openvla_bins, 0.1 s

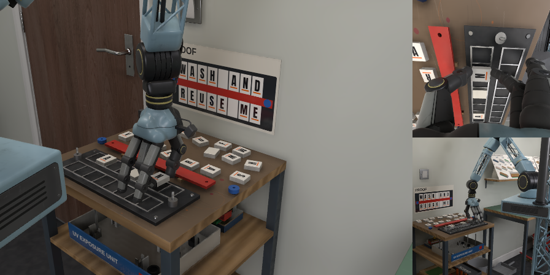R -109 90 987, -2 92 39, -63 29 -72, 38, tips 0 -31 175, 30 102 174, 0 30 178, -30 95 176. Base. Camera 524, 2 -92 -40

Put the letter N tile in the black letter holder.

128 131 129 128 128 128 39 128 128 128 128 128 128 128 128 128 128 128 128 128 128 128
